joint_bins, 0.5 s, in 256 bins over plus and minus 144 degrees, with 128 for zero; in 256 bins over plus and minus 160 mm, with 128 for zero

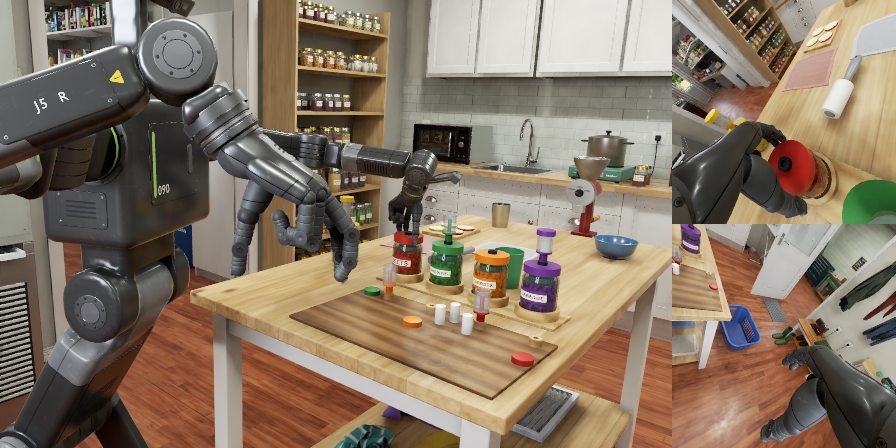R joints 71 81 -48 115 86 -77 18, 417 -363 315, 0 0 -100, 97 26 0, 91, tips 15 -6 124, 24 100 125, 6 100 125, -10 41 66, -21 39 60. L joints 69 65 -73 74 51 -106 121, 428 594 135, 0 1 -100, 45 -89 0, 87, tips 15 4 124, 24 -98 125, 7 -98 125, -10 -40 66, -22 -39 59. Torso joints 383. Base. Camera 596 -880 480, -24 95 -21, 97 25 3

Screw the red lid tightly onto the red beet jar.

128 128 128 128 128 128 128 242 128 128 128 128 128 128 128 128 128 128 128 128 128 128 128 128 128 128 127 128 128 128 201 128 123 128 128 133 128 128 133 128 128 128 128 128 128 128 128 128 128 128
